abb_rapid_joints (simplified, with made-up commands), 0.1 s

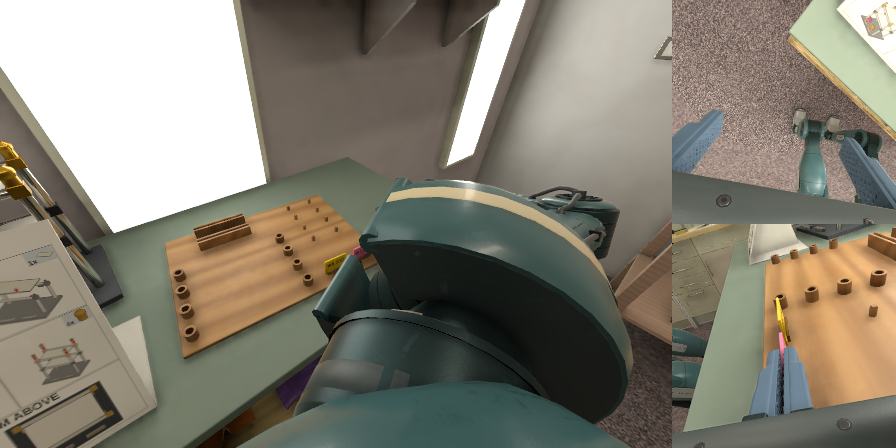R joints 111 126 -127 81 -31 90 -112, 200 -516 45, 50 80 -33, 85 -53 -1, 3. L joints 120 68 -108 107 -76 96 -142, 415 339 190, 0 0 -100, 0 -100 0, 110. Torso joints 374. Base. Head -64 38. Camera 67 -77 464, 34 -71 -62, -90 -44 0
T_ROB_R: MoveAbsJ [111.2,126.4,-127.1,80.6,-30.7,89.8,-112.0], v10, fine, tool0;
T_ROB_R: g_MoveTo 2.9;
T_ROB_L: MoveAbsJ [120.0,67.8,-108.0,107.2,-76.5,96.3,-141.6], v10, fine, tool0;
T_ROB_L: g_MoveTo 110.0;
Set_torso [373.8];
Set_base [0.0,0.0,0.0];
Set_head [-64.0,38.3];

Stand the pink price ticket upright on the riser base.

T_ROB_R: MoveAbsJ [110.2,126.9,-124.5,82.0,-30.8,90.3,-110.2], v150, fine, tool0;
T_ROB_R: g_MoveTo 4.5;
T_ROB_L: MoveAbsJ [120.3,67.7,-107.9,107.1,-76.3,96.6,-141.6], v20, fine, tool0;
Set_torso [371.3];
Set_base [0.0,0.1,0.0];
